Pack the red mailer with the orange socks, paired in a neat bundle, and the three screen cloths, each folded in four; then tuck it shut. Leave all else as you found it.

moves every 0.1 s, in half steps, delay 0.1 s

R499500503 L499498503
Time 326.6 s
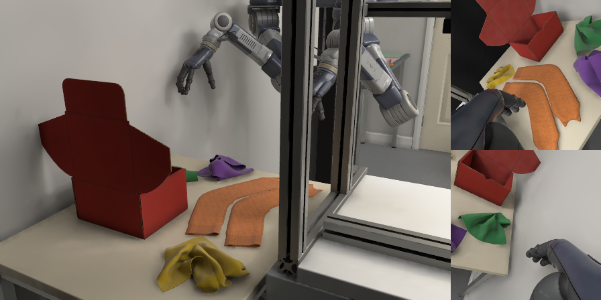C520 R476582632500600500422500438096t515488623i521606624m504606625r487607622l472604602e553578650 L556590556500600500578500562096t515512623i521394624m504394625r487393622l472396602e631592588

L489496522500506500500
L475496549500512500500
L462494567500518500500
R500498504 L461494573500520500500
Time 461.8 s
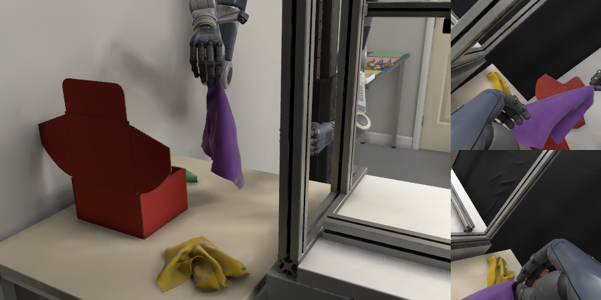C520 R493553525502595469508469405000t515541622i520555625m504556624r488552622l472554609e492567619 L539595543400500509509500600049t514485624i521421625m504421626r488420622l472419610e604560631

hold
R501496502500502500500
R501496502498510497500
R502498499499518494500
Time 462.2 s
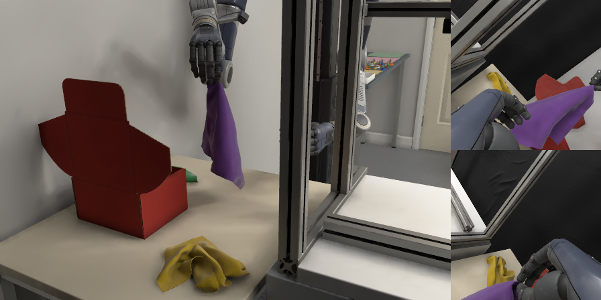C520 R493553524502595469507469405000t515541622i520555625m504556624r488552622l472554609e492566620 L539595543400500509509500600049t514485624i521421625m504421626r488420622l472419610e604560631

R502500499499522494500
R502500499499524494500
R502500499499524494500
R502498499499522494500
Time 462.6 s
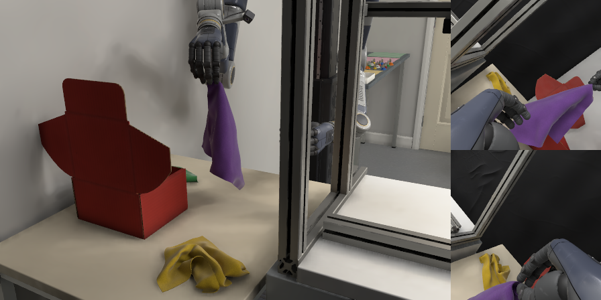C520 R493553524502595468489468406000t515541622i520555625m504556624r488552622l472554609e494567620 L539595543400501509509500600049t514485624i521421625m504421626r488420622l472419610e604560631

R502498499499522494500
R502500499499522494500
R502500499499522494500
R502500499499524494500
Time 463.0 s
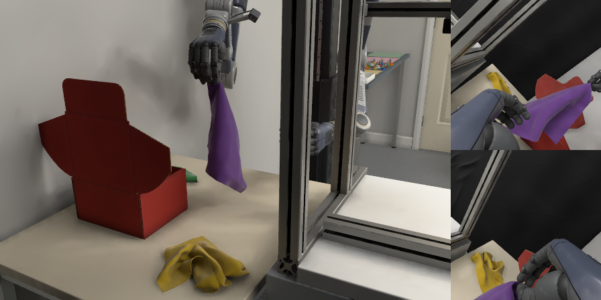C520 R493553523501594467472468409000t515541622i520555625m504556624r488552622l472554609e496567620 L539595543400501509509500600049t514485624i521421625m504421626r488420622l472419610e604560631

R502498499499524494500
R502498499499522494500
R502500499499522494500
R502500499499522494500
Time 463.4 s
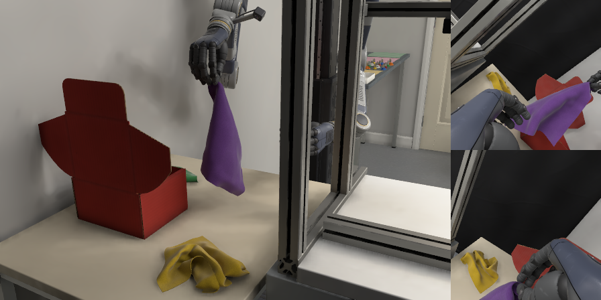C520 R493553522500594466455470416000t515541622i520555625m504556624r488552622l472554609e498567619 L539595543400501509509500600049t514485624i521421625m504421626r488420622l472419610e604560631

R502498499497522495500
R502498499497522495500
R502500499499524494500
R502500499499524494500
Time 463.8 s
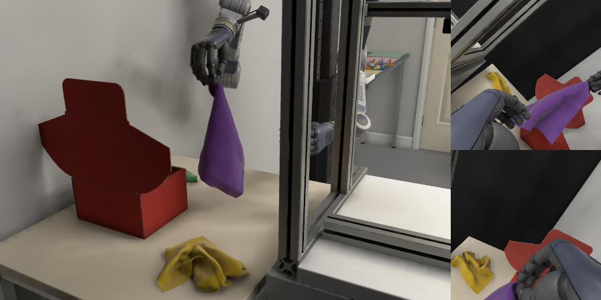C520 R493553522498593464440471426000t515541622i520555625m504556624r488552622l472554609e499567617 L539595543400501509509500600049t514485624i521421625m504421626r488420622l472419610e604560631

R502500499499522494500
R502500499498522492500
R502500499498522492500
R502498499499522494500
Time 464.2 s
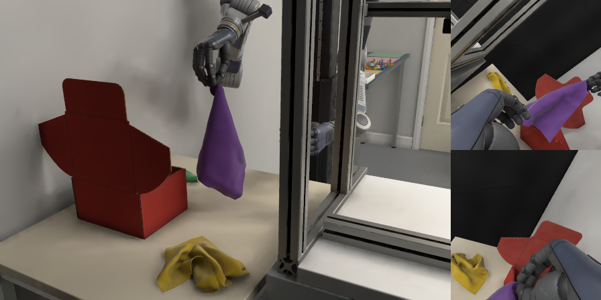C520 R494554521498593464426474438000t515541622i520555625m504556624r488552622l472554609e501566614 L539595543400500509509500600049t514485624i521421625m504421626r488420622l472419610e604560631

R502498499499522494500
R502500499499524494500
R502500499499524494500
R500498500499522494500
